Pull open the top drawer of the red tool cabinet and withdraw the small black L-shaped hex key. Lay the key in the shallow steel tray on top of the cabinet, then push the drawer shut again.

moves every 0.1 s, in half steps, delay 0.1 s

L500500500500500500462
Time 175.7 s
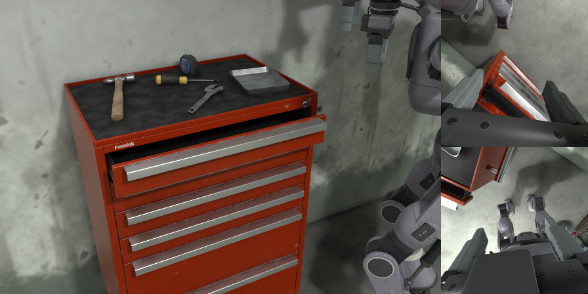C529 R596583587499600500545501589094e637543644 L596591519501600500454500411094e611538449

L496504501503498500500
L487508503503494500500
L468520506508488501500
L450532509513482502500
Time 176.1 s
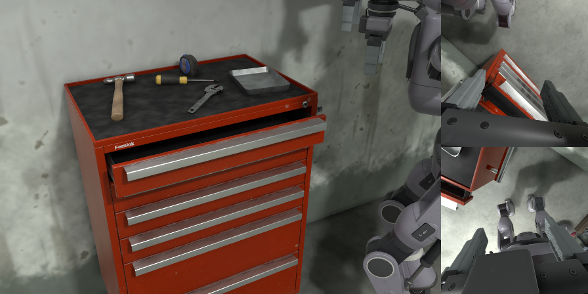C529 R596583587499600500545501589094e637543644 L594592519500600502457502410072e610539448

L435542511517476501500
L425550511520472504500
L424554512522472507500
L427552510525472510500
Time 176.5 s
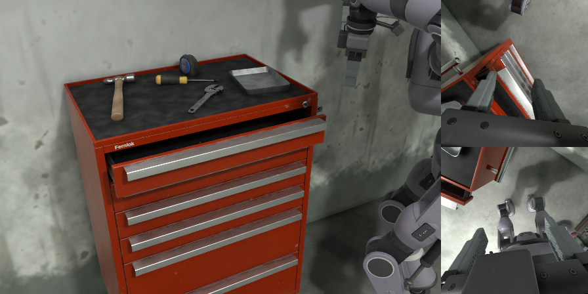C529 R596583587499600500545501589094e637543644 L580603521497599514474513404056e605546446

L431550509525472510500
L434548506526474512500
L439544502524474513500e497580471
L446538499524476513500e512556477
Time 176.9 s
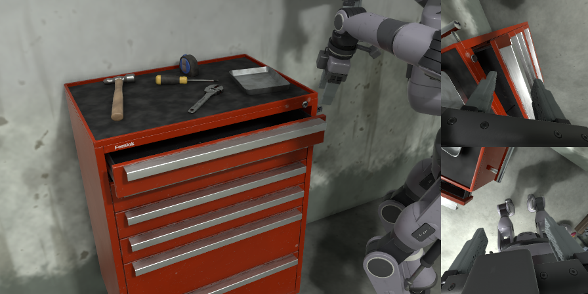C529 R596583587499600500545501589094e637543644 L566614523486594531491530405056e601560441

L450536500524478513500e524518482
L452534499526478515500
L455534494529478515500
L457532490529478515500
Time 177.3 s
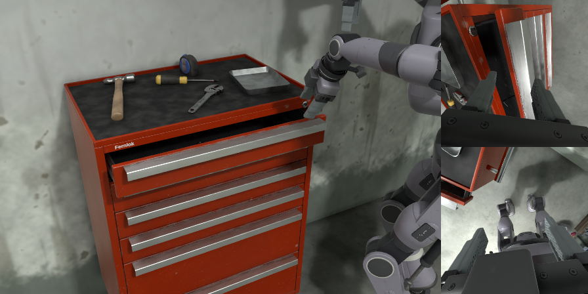C529 R596583587499600500545501589094e637543644 L555622524472585544503547412056e605566437

L461528486529480515500
L464524483530482514500
L469522479532482512500
L475520477533486511500
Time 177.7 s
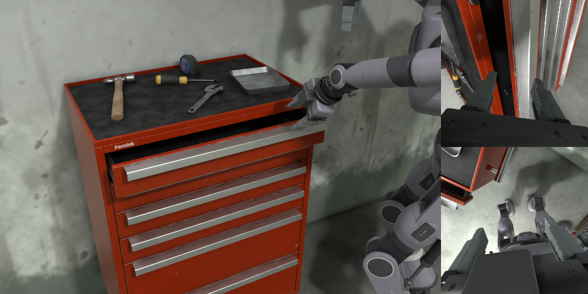C529 R596583587499600500545501589094e637543644 L548628521457570556509565425056e611561436

L483516477535490510500
L490514479536494509500
L496514483536500506500
L501514486535504504500e484498506
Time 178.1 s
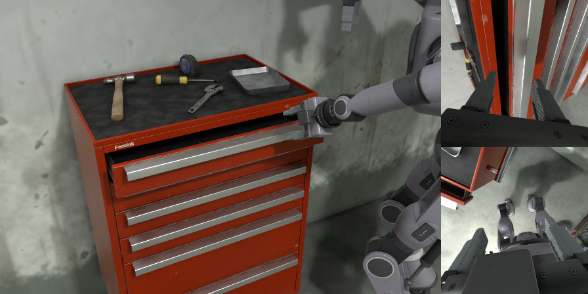C529 R596583587499600500545501589094e637543644 L545632517449551569509583445056e614563434

L504512489535506504500e483516501
L505512490536506506500e479530500
L508518488536508506500
L508518488536508506500
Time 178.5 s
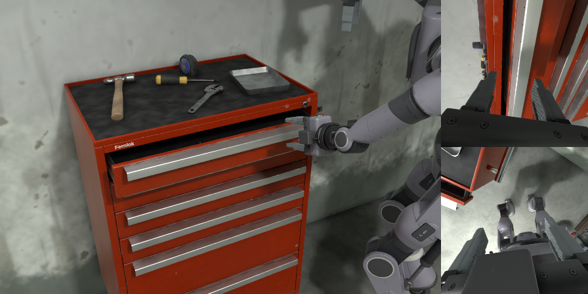C529 R596583587499600500545501589094e637543644 L546635514451529582505595469056e610564435

L510520487536508506500
L510518484534506505500
L508514485527506504500
L505508490517504501500
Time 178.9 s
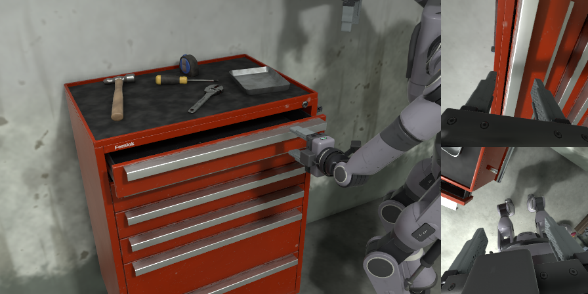C529 R596583587499600500545501589094e637543644 L548640511455506589500600493056e604574435

L503504495511502501500
hold
L500500500
hold
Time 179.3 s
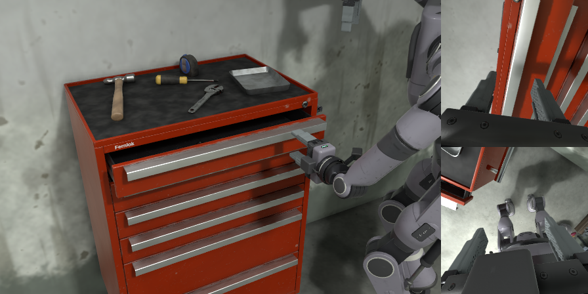C529 R596583587499600500545501589094e637543644 L549641510456500590500600500056e603579436

L500500500
L498500504
L493500511
L487500524
L480502541
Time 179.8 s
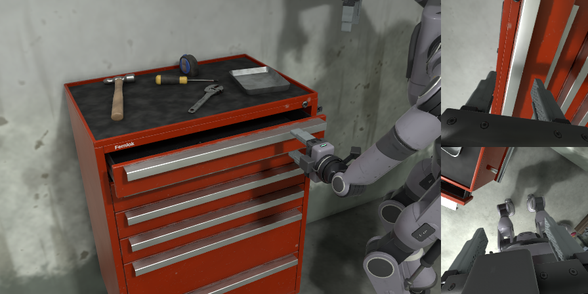C529 R596583587499600500545501589094e637543644 L548641512456500590500600500056e602579436

L475502548
L478502545
L480500535
L485500526
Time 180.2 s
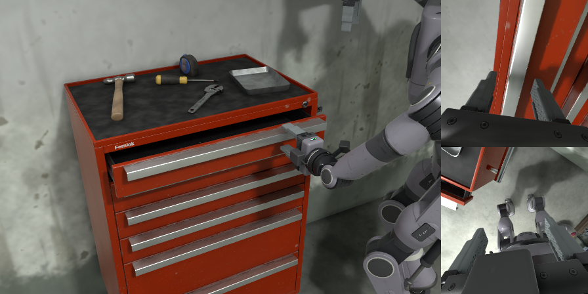C529 R596583587499600500545501589094e637543644 L543641521457500590500600500056e600585437

L490500516500500500460
L495500510500500500460
L498500504500500500460
hold
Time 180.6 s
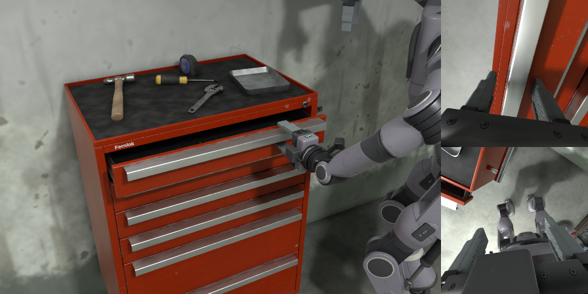C529 R596583587499600500545501589094e637543644 L541641525457500590500600500056e599588438

hold
hold
hold
L500500500500500500472
hold
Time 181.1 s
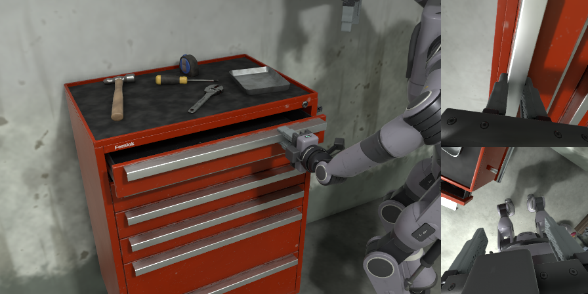C529 R596583587499600500545501589094e637543644 L541641525457500590499600500023e599588438

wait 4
L500496500
hold
hold
L503496495
L508498485
L518498469
L525498452
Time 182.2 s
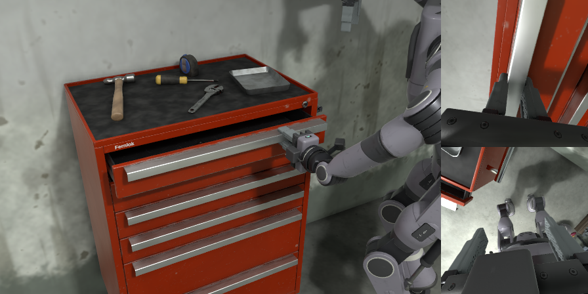C529 R596583587499600500545501589094e637543644 L542641524457500590499600500024e599587438

L534498435
L540498424
L544498415
L545498411
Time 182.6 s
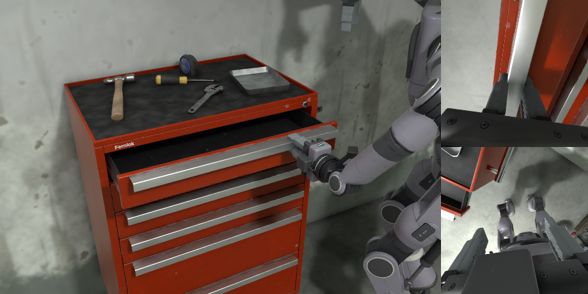C529 R596583587499600500545501589094e637543644 L548641511457500590500600500024e602579436

L545498409
L545498411
L544498413
L542498411
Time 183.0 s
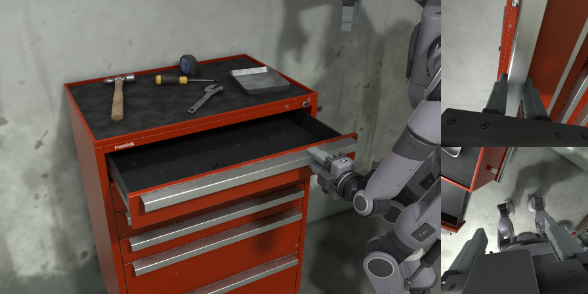C529 R596583587499600500545501589094e637543644 L557641492457499590500600500024e605572436

L542498414
L539498419497500500500
L532496433
L525496447
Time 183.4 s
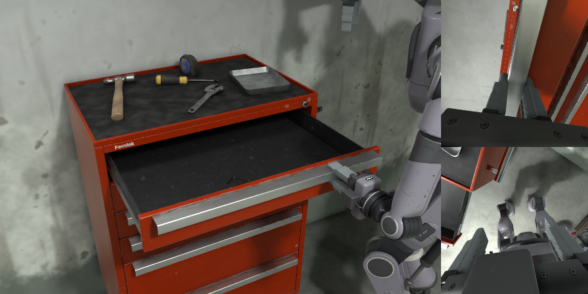C529 R596583587499600500545501589094e637543644 L566641473457499590500600501024e605571436

L517496464
L509496477
hold
hold
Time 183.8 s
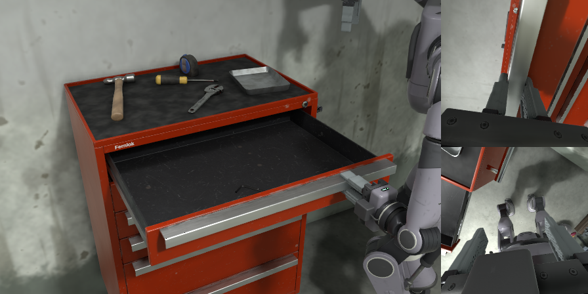C529 R596583587499600500545501589094e637543644 L571641464457499590500600501024e605572436

hold
L499496498497498500526
hold
hold
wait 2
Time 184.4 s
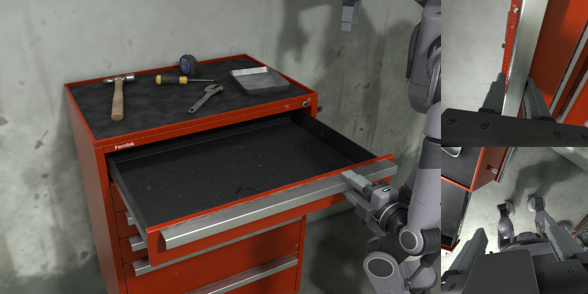C529 R596583587499600500545501589094e637543644 L571641464456499590500600501045e605572436

hold
hold
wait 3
L500502500
L500504500
